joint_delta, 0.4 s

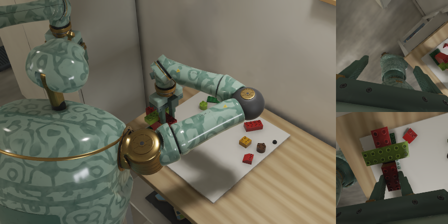R joints 126 57 -98 132 -113 108 -17, 426 -220 881, 0 0 -100, 83 -55 0, 30. L joints 149 34 -100 105 164 -116 108, 467 134 1036, 0 0 -100, 0 -100 0, 110. Torso joints 155. Base. Camera -535 -511 1822, 71 21 -67, 25 -97 -4

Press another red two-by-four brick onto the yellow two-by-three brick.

R491488500495496493510470 B500500500
